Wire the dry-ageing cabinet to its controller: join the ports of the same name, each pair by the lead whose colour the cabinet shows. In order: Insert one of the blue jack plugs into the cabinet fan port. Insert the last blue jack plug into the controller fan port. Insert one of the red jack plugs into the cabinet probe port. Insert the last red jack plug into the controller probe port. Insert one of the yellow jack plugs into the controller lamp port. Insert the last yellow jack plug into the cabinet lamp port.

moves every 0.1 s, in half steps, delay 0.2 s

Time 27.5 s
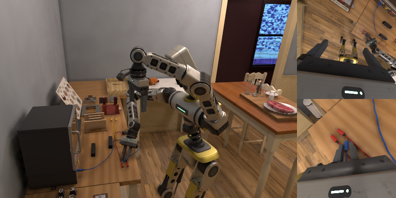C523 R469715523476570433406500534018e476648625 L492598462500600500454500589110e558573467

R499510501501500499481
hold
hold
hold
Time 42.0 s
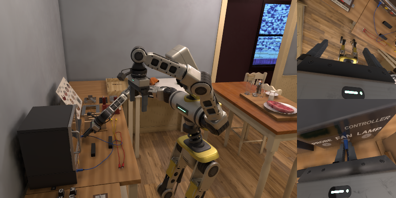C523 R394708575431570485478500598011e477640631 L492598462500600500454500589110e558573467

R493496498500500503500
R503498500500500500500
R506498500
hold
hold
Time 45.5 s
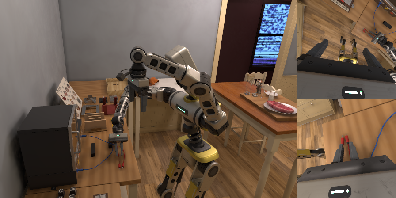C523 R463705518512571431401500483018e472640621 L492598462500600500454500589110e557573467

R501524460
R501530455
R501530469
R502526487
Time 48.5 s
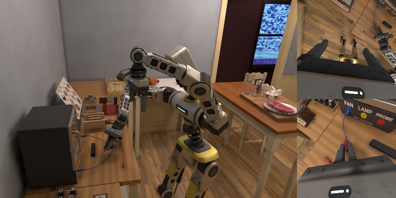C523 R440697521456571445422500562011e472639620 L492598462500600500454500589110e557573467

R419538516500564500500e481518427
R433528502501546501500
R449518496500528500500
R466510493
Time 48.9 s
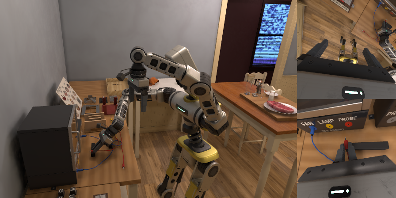C523 R422704527435571473462500592011e469644608 L492598462500600500454500589110e557573467

R482506495500502500500
R493502496
R499500499
hold
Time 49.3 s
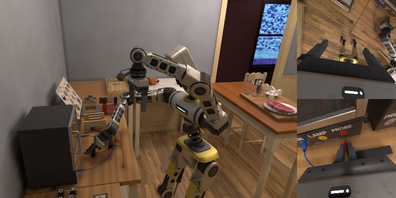C523 R412708527431571485479500598011e468647601 L492598462500600500454500589110e558573467

hold
R494500497
R489500494
R486500494
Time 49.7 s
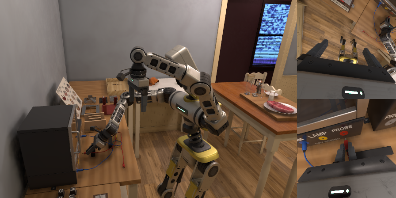C523 R412708526431571485479500598011e468647601 L492598462500600500454500589110e558573467

R487500495
R486500497
R483500497
R483500497
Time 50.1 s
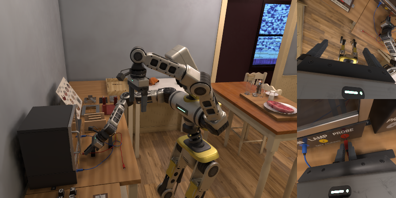C523 R409708525431571485479500598011e467647599 L492598462500600500454500589110e558573467

R484500498
R483498497500500503500
R480498497
R479496495498500504500
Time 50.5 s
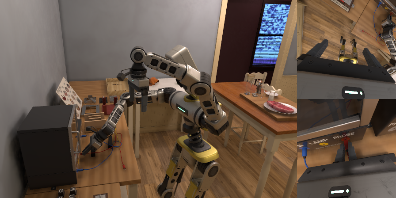C523 R406708525431571485479500598011e467647598 L492598462500600500454500589110e558573467

R479496495497500506500
R480496497
hold
hold
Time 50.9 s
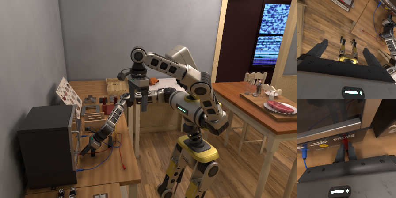C523 R405708525431571485479500598011e467647597 L492598462500600500454500589110e558573467

R492498500500500503500
R501500501500500500500
R504500502
hold
hold
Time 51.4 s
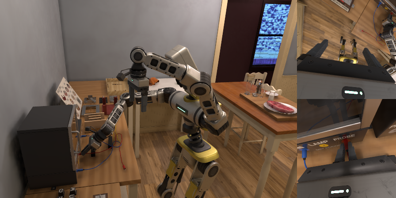C523 R405708525431571485478500598011e467647597 L492599462500600500454500589110e558573466

hold
R504500502500500500514
hold
hold
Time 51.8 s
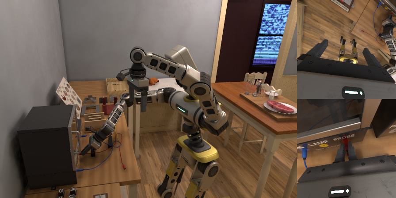C523 R405708525431570484478500598011e467647598 L492599462500600500454500589110e558573467

hold
hold
hold
R511486500
R525472504500496500500e498478518
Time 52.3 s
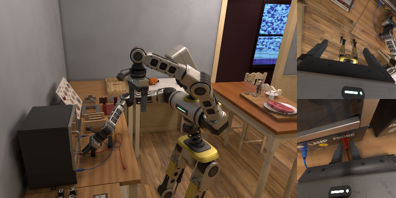C523 R406708525431570484478500598025e467647598 L492598462500600500454500589110e558573467

R547460503500472500500
R569458501501448499500
R582470494501432499500
R588488486500422500500
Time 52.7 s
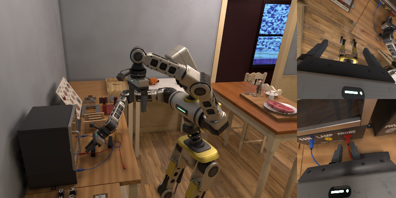C523 R414701525434571475464500593025e467643604 L492599462500600500454500589110e557573467

R590498482500420500500e518474554
R587500482499422499500
R576502484499432499500e505466517
R561506486500444500500e501464501 Le503496497
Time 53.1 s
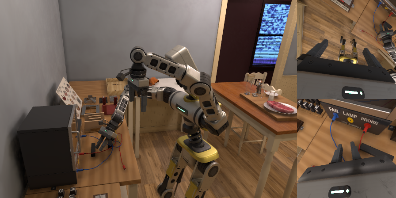C523 R433699522458571444419499559025e471638619 L492598462500600500454500589110e557573467

R554506488500450500500
R553506489500452500500e501500501
R553508489500452500500e504536507
R556512489500450500500e504552507
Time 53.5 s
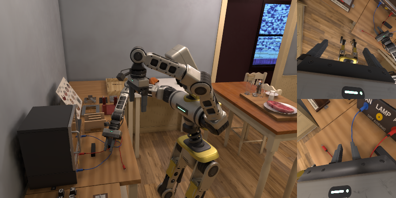C523 R446700520485571431402500521025e472631621 L492598462500600500454500589110e558572466

R560512488499446499500e500550494
R567518487499442499500e496546481
R561518486499450501500e495532480
R544516492499472501500e495514483
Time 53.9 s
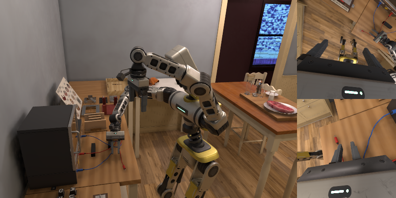C523 R459702517513571431402501482025e472640621 L492598462500600500454500589110e557573467

R526510495500490500500e497506491
hold
R503502500
hold
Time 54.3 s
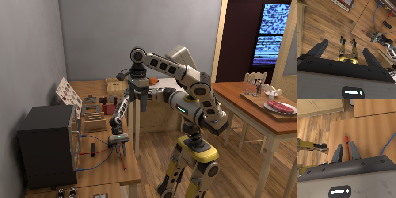C523 R468705516526571434407500464025e472644618 L492598462500600500454500589110e557573466

hold
R505512485
R511526468500502500500
R514538459
R513544461500504500500
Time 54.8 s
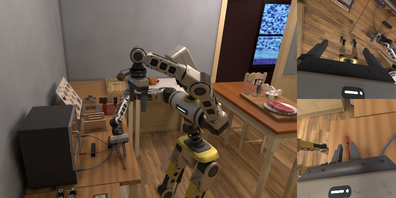C523 R468706514526571434407500464025e471645617 L492598462500600500454500589110e557573466

R508540476
R503530492
R500514500
hold
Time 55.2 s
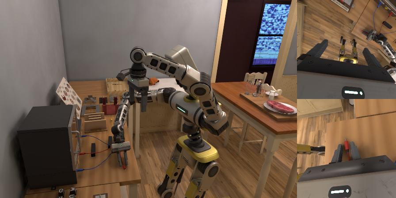C523 R471715507524571434406500466025e470650609 L492598462500600500454500589110e557573467

R499504501501500501475
hold
hold
R497504500
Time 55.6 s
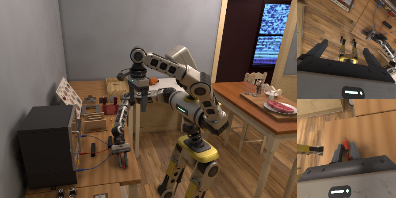C523 R471717506524571433406500466026e470650609 L492598462500600500454500589110e557573467

hold
R499504501500500500500
hold
hold
R496488504
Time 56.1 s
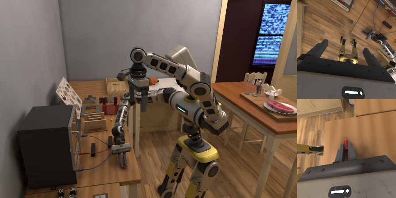C523 R471717507524571433406500466011e470650609 L492598462500600500454500589110e557573466

R491468508500504500500
R484432515500520500500
R475410526500538500500
R458414545500552500500e514418558
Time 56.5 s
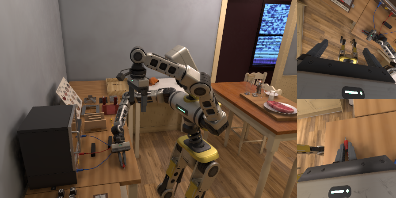C523 R470715507524571433406500466011e470649610 L492599462500600500454500589110e557573466

R441432563501560499500e526436569
R431458578500562497500e536472570
R422486587500564497500e539496571
R419498589500564500500e536510559
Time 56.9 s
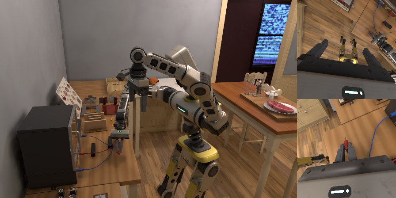C523 R461695517497571429400499503011e473633623 L492598462500600500454500589110e557573466

R416504589500564500500e532510549
R415510588500564500500
R415520585500564500500
R414528581500564500500
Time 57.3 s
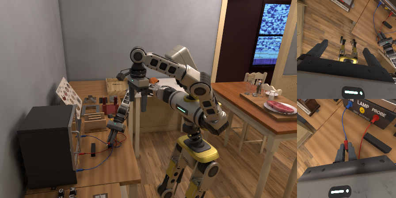C523 R443694537465571438413500549011e481634637 L492598462500600500454500589110e557573466

R414536575500564500500
R413542565500562500500
R413542554500558500500e470516459
R426532529501544501500
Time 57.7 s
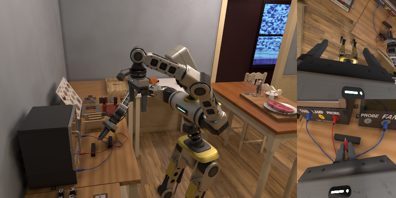C523 R424700555441571462446500584011e483638639 L492598462500600500454500589110e557573467

R439520505501528501500
R456512494
R473508495500504500500
R489504497
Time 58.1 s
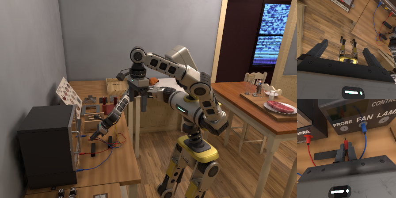C523 R409707562431570483475500597011e477641630 L492598462500600500454500589110e557573467

R497500497
hold
hold
R494500497
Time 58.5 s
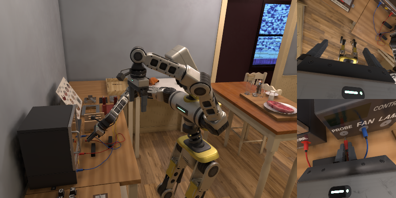C523 R404708561431570485479500598011e476642627 L492598462500600500454500589110e557573467

R490502495
R487502495
R486500497
R483498497
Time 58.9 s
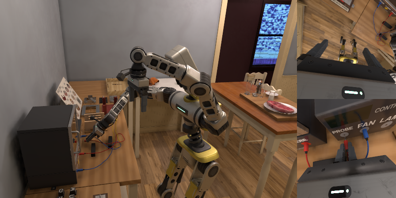C523 R403708560431571485479500598011e475642626 L492598462500600500454500589110e557573467

R485498495
R485500495
R483500497
R480498497
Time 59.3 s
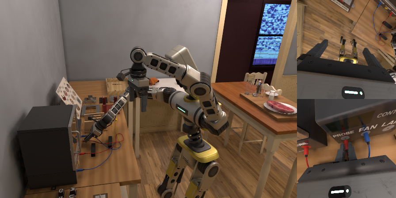C523 R400708560431571485479500598011e474642624 L492598462500600500454500589110e557573467

R480498497498498504500
R476496495
R473496495498500507500
R473496495
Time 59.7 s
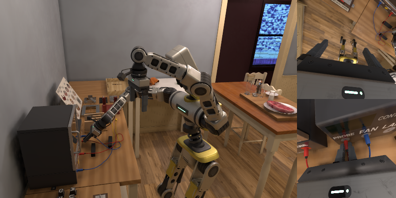C523 R398708560431571485478500598011e474642623 L492598462500600500454500589110e557573467

hold
hold
R493498498499500501500
R503500500500500500500e501490504
R506500500
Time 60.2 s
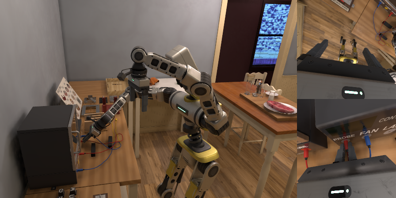C523 R397708559431571485479500598011e473643622 L492598462500600500454500589110e557573467

hold
hold
hold
R506500500500500500515
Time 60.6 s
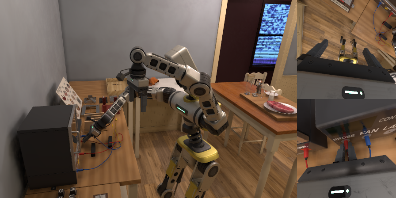C523 R397708559431570485479500598011e473642623 L492598462500600500454500589110e557573467

hold
hold
hold
hold
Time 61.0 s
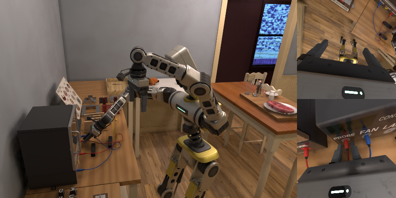C523 R398708559431570485479500598026e473642623 L492598462500600500454500589110e557573467

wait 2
R511484503
R527468511500504500500
R547456533500520500500
R565452560499536499500
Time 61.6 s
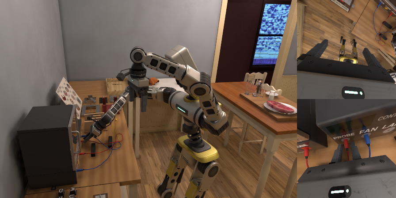C523 R399707560431571485479500598026e474641624 L492599462500600500454500589110e557573467

R569462586500546500500
R569478605501552499500
R567484613501556499500
R567484613500556500500e537490542
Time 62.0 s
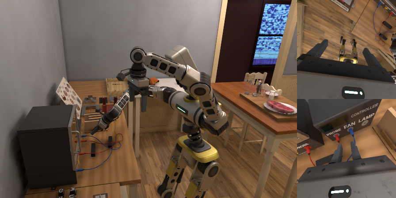C523 R412697572429570501502500600026e480638634 L492598462500600500454500589110e557573467

R567486613500556500500e540488542
R564490615500556500500
R557498619501556499500
R544506623501556499500
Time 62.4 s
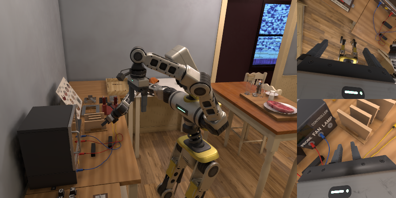C523 R427694596436571530542501591026e489637645 L492598462500600500454500589110e557573467

R526520624501556499500
R509534623501554499500
R492542612500550500500
R482546591500542500500
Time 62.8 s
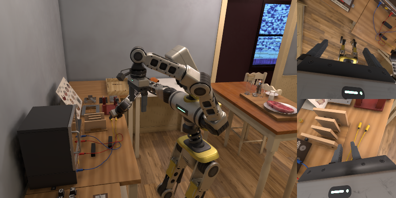C523 R436695623454571553576500565026e498636653 L492598462500600500454500589110e557573467

R480536560500526500500
R485524536500510500500
R492510515500502500500
R497502503
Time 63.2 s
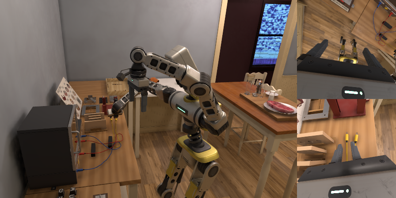C523 R433704643472571565592500539026e498637652 L492598462500600500454500589110e557573467

R499500499
hold
R499502501
R494512514
R488526528
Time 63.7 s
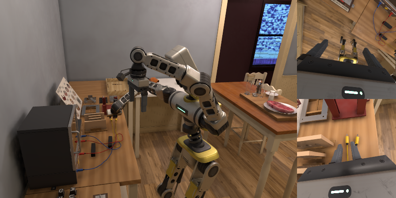C523 R432705645473571565592500538026e498637652 L492598462500600500454500589110e557573467

R486538535
R486544532
R491538520
R497528508
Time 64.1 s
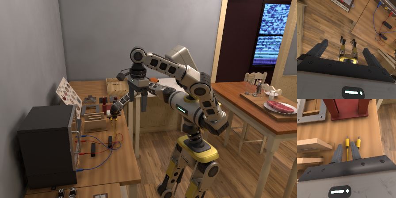C523 R430711651473571565592500538026e497638651 L492598462500600500454500589110e557573467

R500514503
R500504500
hold
R500504500500500500474
